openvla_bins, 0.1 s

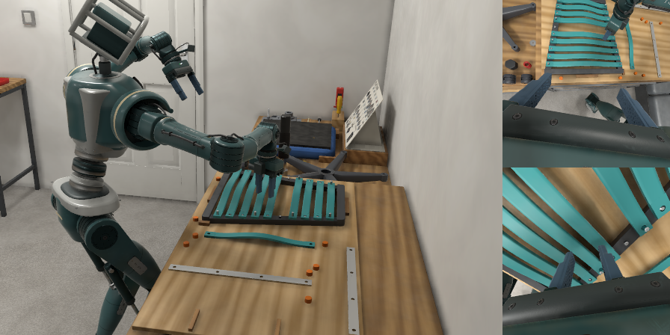R 46 80 1761, -3 92 38, 77 26 -58, 40. L -209 -259 1863, 51 86 5, -39 28 -88, 110. Base. Camera 1641, 3 -92 -38

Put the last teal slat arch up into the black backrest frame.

133 133 118 128 142 134 94 128 128 128 128 128 128 255 128 128 128
